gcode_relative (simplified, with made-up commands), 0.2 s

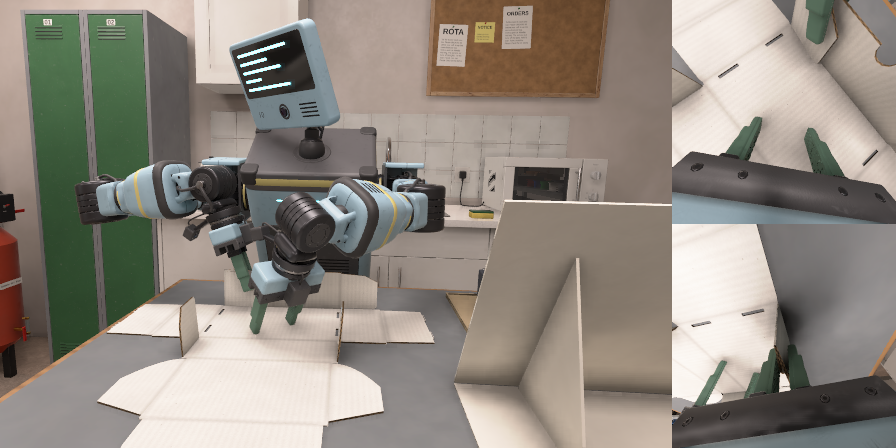R 464 -87 50, 7 34 -94, -100 -1 -8, 13. L 571 -16 18, -34 -30 -89, -65 76 0, 60. Base. Camera 1279 123 300, -99 -5 -15, -5 100 2

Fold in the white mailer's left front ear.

T1 G91 G1 X2.4 Y1.1 Z-0.8 A0.6 B0.1 C0.0 S29.3
T2 G91 G1 X0.0 Y0.0 Z0.0 A0.0 B0.0 C0.0 S60.3
